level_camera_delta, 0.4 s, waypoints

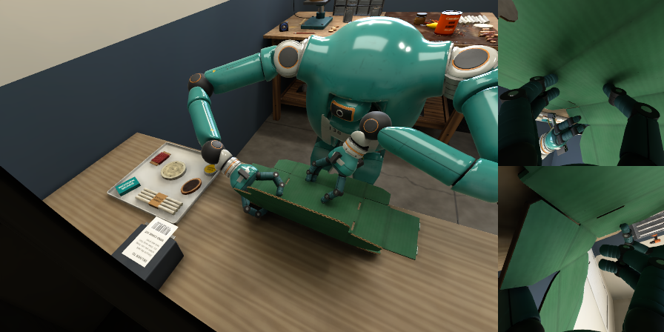R 28 538 424, 73 42 -54, 67 -29 68, 49, tips 0 -34 130, 12 32 131, -12 32 131. L 165 554 489, -52 85 -8, 27 7 -96, 66, tips 0 42 145, 12 -42 146, -12 -41 147. Base. Camera 576, -6 67 74, 100 8 0

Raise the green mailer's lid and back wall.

R521488551477472517498t500502499i500499500m500500500 L500509500501500499499t500500501i500502501m500500500
